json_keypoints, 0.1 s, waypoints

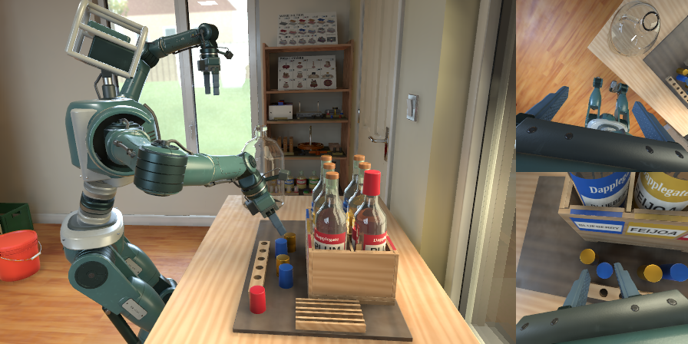R 417 -356 104, 47 -6 -88, -15 -99 -1, 42. L 388 151 460, 0 0 -100, 0 -100 0, 110. Base. Camera 30 -1167 509, 36 89 -26, 92 -38 -3
{"right": {"points": [361.1, -349.0, 209.6, 422.2, -325.4, 104.4, 412.7, -387.1, 103.5]}, "left": {"points": [388.0, 151.5, 579.8, 388.2, 86.4, 459.9, 388.1, 216.4, 459.8]}, "base": [0.0, 0.0, 0.000]}

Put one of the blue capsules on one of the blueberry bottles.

{"right": {"points": [361.0, -349.1, 207.7, 422.1, -325.5, 102.4, 412.6, -387.1, 101.5]}, "base": [0.1, 0.0, 0.000]}
